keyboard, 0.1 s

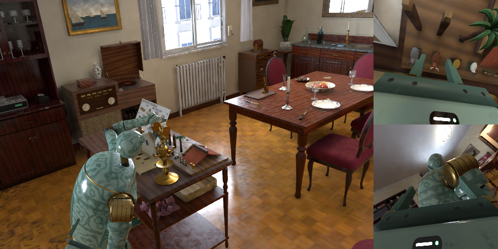R -454 863 1044, 33 -51 79, 86 51 -3, 110. L -222 953 2023, 28 94 21, 61 0 -80, 49. Base. Camera 1814, -3 38 92, 100 7 0

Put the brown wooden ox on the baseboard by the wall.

L> d1 f9
